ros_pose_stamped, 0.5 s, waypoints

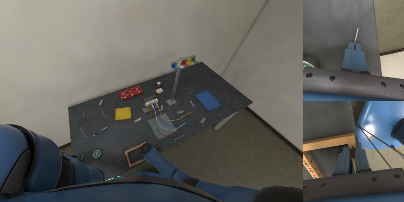R 288 66 16, 0 0 -100, -84 -54 0, 14. L 164 554 29, 0 0 -100, -13 99 0, 2. Base. Camera 104 11 988, 60 8 -80, 13 -99 0
right_pose: {position: {x: 0.2876, y: 0.0662, z: 0.0163}, orientation: {x: 0.878, y: -0.479, z: 0.001, w: 0.001}}
right_gripper: {position: 0.0136}
left_pose: {position: {x: 0.1644, y: 0.5539, z: 0.0289}, orientation: {x: 0.066, y: -0.998, z: 0.000, w: 0.000}}
left_gripper: {position: 0.0018}
base: {forward: 0.0000, left: 0.0000, turn_left: 0.000}

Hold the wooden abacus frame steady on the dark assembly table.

right_pose: {position: {x: 0.2876, y: 0.0658, z: 0.0161}, orientation: {x: 0.878, y: -0.480, z: 0.001, w: 0.001}}
right_gripper: {position: 0.0002}
left_pose: {position: {x: 0.1969, y: 0.5175, z: 0.0592}, orientation: {x: -0.118, y: -0.993, z: -0.003, w: 0.001}}
left_gripper: {position: 0.0004}
base: {forward: -0.0001, left: -0.0001, turn_left: 0.000}
